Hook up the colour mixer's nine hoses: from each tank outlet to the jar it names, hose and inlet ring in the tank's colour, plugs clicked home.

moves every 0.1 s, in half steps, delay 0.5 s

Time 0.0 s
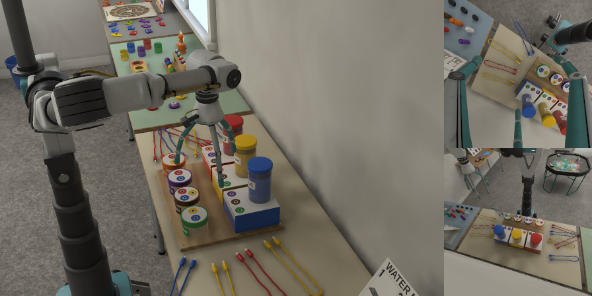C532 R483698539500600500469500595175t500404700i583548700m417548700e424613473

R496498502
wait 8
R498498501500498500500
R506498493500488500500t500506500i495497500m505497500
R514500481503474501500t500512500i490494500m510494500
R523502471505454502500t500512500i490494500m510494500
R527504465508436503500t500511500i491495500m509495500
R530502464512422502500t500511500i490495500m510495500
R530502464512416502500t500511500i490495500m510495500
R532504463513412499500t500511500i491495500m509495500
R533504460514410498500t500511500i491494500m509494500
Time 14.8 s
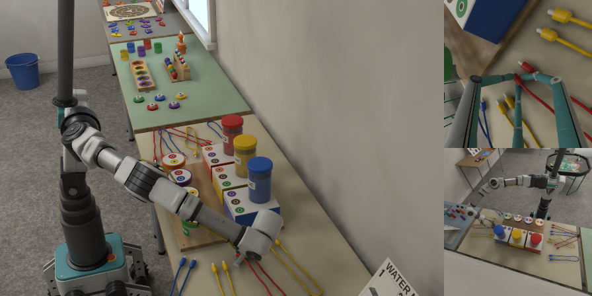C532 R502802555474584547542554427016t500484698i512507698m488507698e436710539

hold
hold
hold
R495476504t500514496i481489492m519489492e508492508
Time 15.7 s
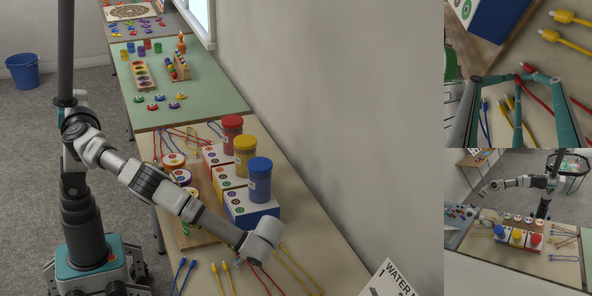C532 R502802556471581551541559430014t500485698i511507698m489506698e438714541

R500344530484502487500t500519493i473485487m527486487
R499346535480502482500i472484486m528485487
R498350538476504480500t500520492i471483485m529484485
R499354539474504478500
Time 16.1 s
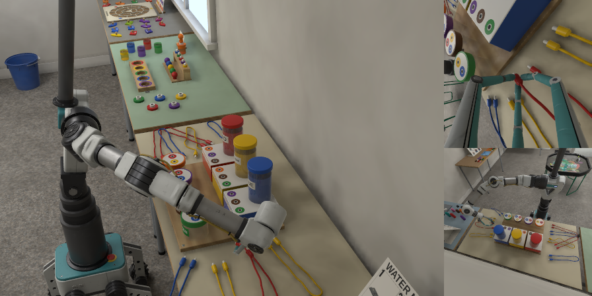C532 R503788557472582550541558429013t500487697i511507698m489506698e437706540

R500356541471504477500
R501358543470504476500i470483484m530484485
R501356545470504476500
R501354545471506473500
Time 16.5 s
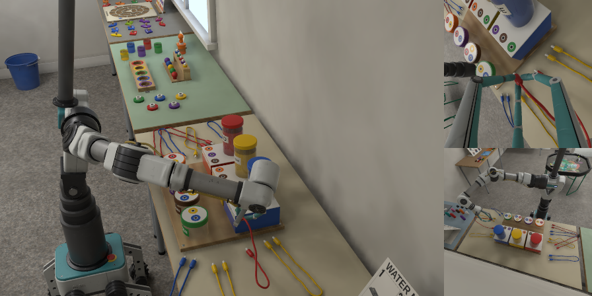C532 R504763561480588543544547424012t500487697i511507698m490506698e429692537

R501354545469506472500
R500354546468506470500e469422541
R500352546465506467500e470422547
R499352544464506465500e466424553
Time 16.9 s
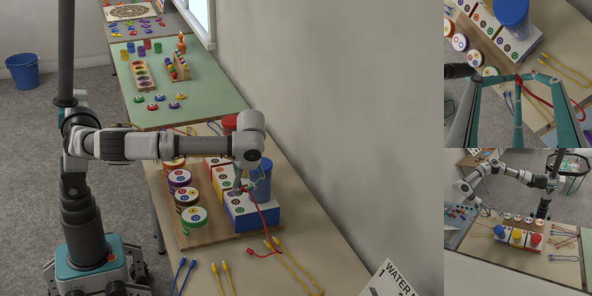C532 R505739567494596527547527416012t500487697i511506698m490506697e420678538

R498356538464506465500e465426556
R496366528465508467500i469484484m530485485e468442548
R498396505474506474500e483468527
R501430487484506483500e500496504
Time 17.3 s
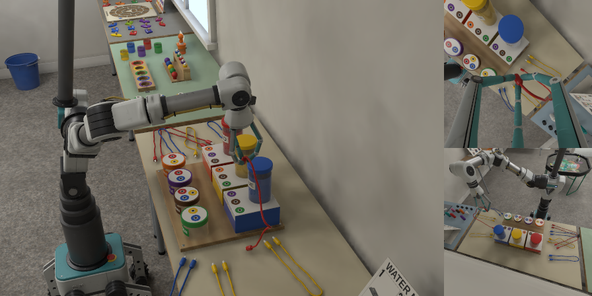C532 R507715573511599509547503412012t500487697i511506698m490506697e414663544

R503462471e507510491
R503480466498504496500
R499488466
R498492468m531486485
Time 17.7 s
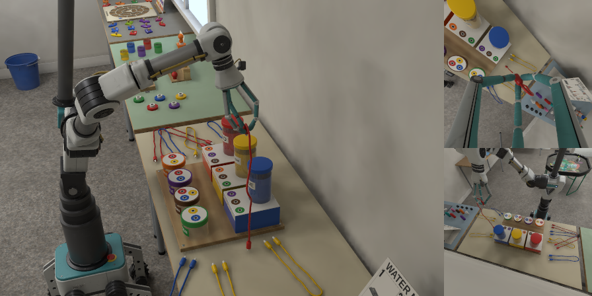C532 R508690578531594488541475412012t500487697i510507698m490506697e407650553

R498494468500502500500
R498496468500504500500
R498498468
R498500468499504498500
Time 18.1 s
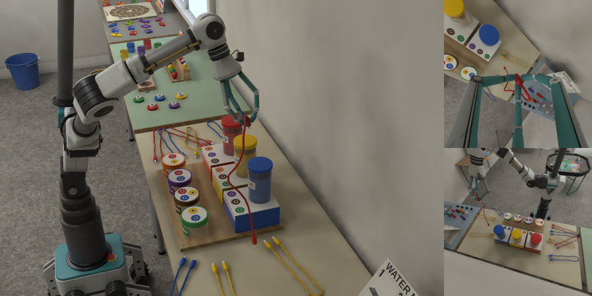C532 R510684573535592483537469412012t500487697i510507698m490506698e407649554

R500504468
R498512468500504500500
R494532476496504502500
R489556489493506503500
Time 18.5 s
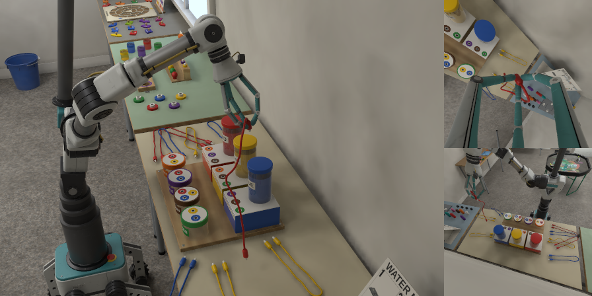C532 R510683567535592483536470412012t500488697i510507698m490507698e406650552

R471582519489506505500
R451600549485508506500
R430606572483508507500
R419602586483506507500t500519493m532486484
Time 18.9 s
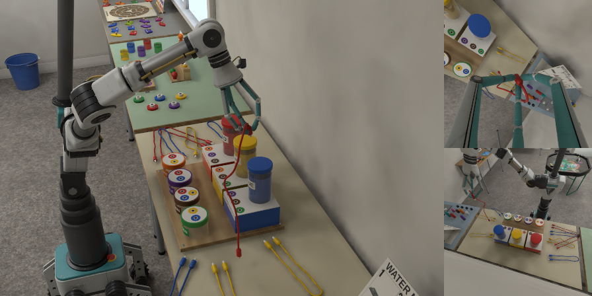C532 R510685561535592482534470411012t500488697i510507698m490507698e405652550

R412598591483506507500
R410594592485506506500e501490513
R409594592485506506500i468484483e522500510
R411592593488506507500e534502514
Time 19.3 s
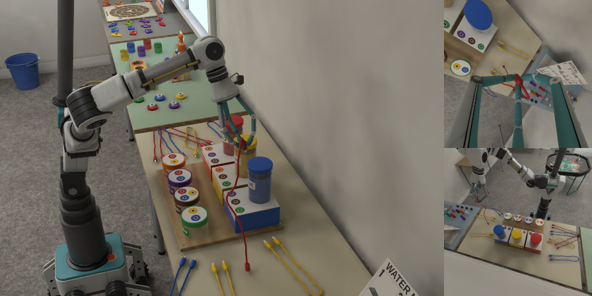C532 R505700564531591474532464412012t500488697i510507698m490507698e403654547

R411592593488504507500e551508518
R410592592488504507500e561504531
R413594593487504505500e578510541
R414594590487504505500e593516552
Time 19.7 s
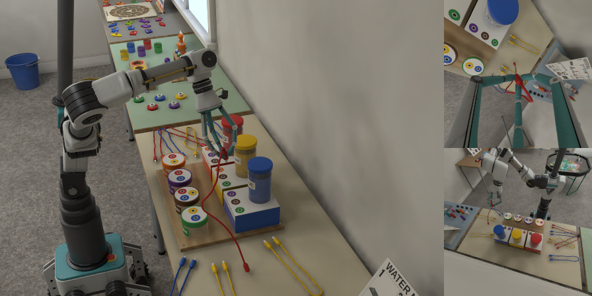C532 R490717578527589464530456415012t500488697i511507698m490507697e400651548

R416598589488504507500e612530560
R419602586488504507500e624544568
R425600579490504506500e622554570
R435596568e615570567
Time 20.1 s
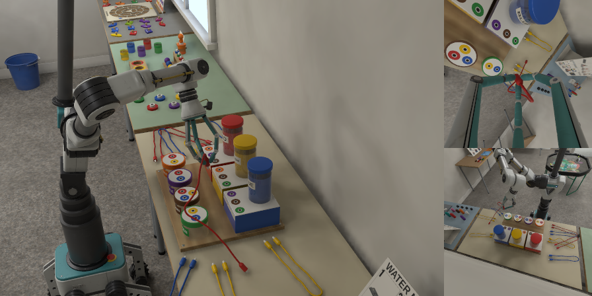C532 R475733593523587456529450418012t500488697i510507698m490507697e407651553

R449582554497502503500t500518493i467485483m532487484e594568549
R460570540e570556542
R474552526e546542528
R483538516e532534515
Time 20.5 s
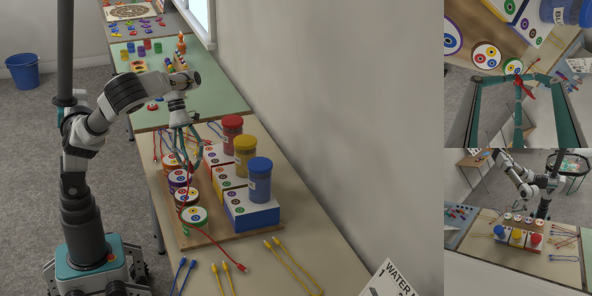C532 R461750608520583448529444422012t500488697i510507698m490507697e425653564

R490522508e523532499
R495512504e518530490
hold
R498500501
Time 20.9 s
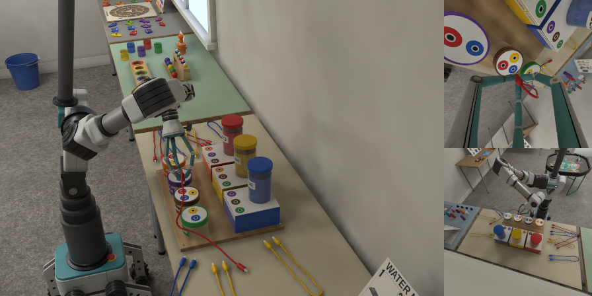C532 R452764616518582446529443423012t500488697i510507698m490507697e442663576

hold
hold
hold
R498500501504500500500
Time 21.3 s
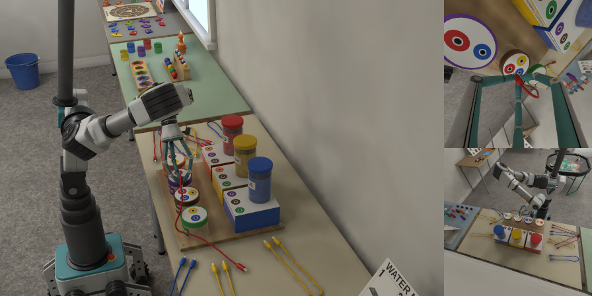C532 R451769618517582446529443423012t500488697i510507698m490507697e447668578

R498502501510500502500
R500506500517500504500
R500508500519500505500t500517495m533487484
R500508500515500505500
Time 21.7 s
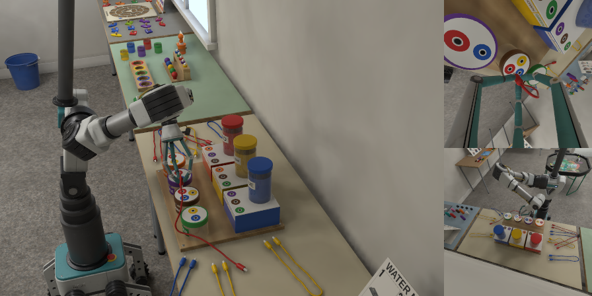C532 R451769618517582446529444423012t500488697i510507698m490507697e448669578

R498508501
R498510501
R496512502
R496512502
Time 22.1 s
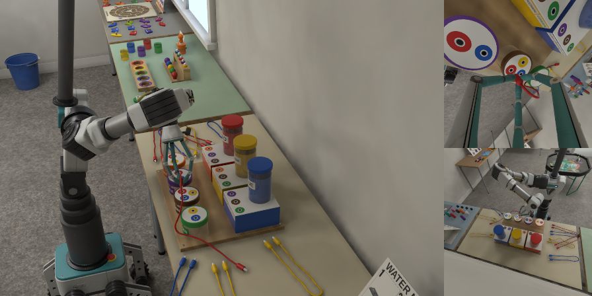C532 R451770618516586452530449419012t500488697i510507698m490507697e447671574

R496510502
R498510501
R498508501t500517493i466485482
R498508501
